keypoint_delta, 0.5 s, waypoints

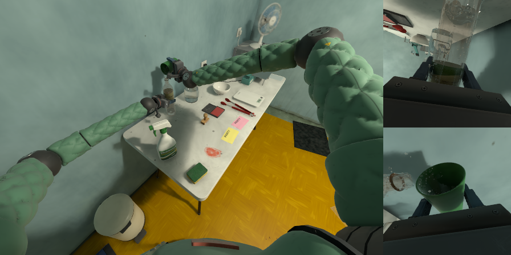R -130 366 863, -60 -3 80, -4 -100 -6, 66. L -149 579 817, 48 36 80, -86 1 51, 63. Camera 710, 0 73 69, 100 0 0

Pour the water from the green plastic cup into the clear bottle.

R498503496503485506494496492 L500500500504500498496500502
